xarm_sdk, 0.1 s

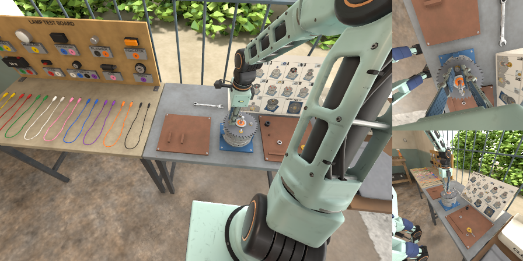R 469 37 139, 0 0 -100, 100 6 0, 22. Base. Camera -8 143 710, 57 6 -82, 11 -99 0
arm.set_servo_cartesian([469.2, 37.2, 138.7, -179.9, -0.1, 93.6])
arm.set_gripper_position(133)
base.move(0.0, 0.0, 0.0)

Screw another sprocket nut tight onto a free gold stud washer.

arm.set_servo_cartesian([470.2, 37.4, 138.7, -179.9, -0.1, 123.7])
base.move(0.0, 0.1, 0.0)
